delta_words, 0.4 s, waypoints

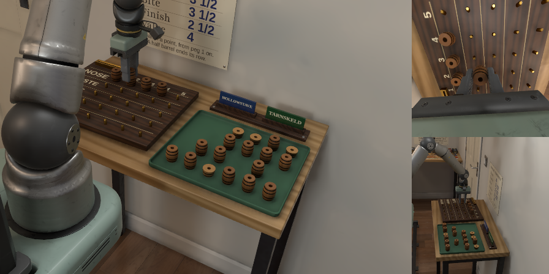R -156 567 1037, 0 100 0, -41 0 -91, 28. Base. Camera 1526, 6 59 81, 100 -9 0

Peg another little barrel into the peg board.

R left 67 down 9 away 44 tipaway 0 close 9 B500500500
